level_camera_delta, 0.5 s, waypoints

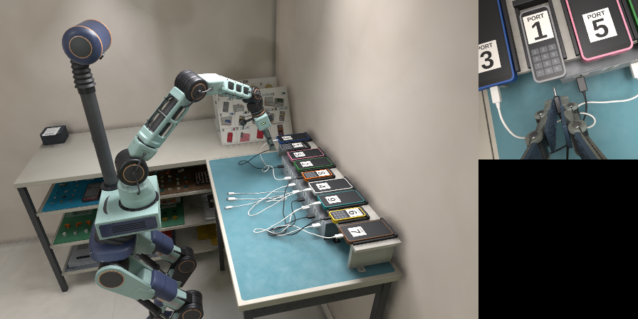R 127 738 1430, 34 94 7, 19 0 -98, 8. Base. Camera 871, -2 49 87, 100 4 0

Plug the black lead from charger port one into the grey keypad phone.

R509500503499501501492 B500500500
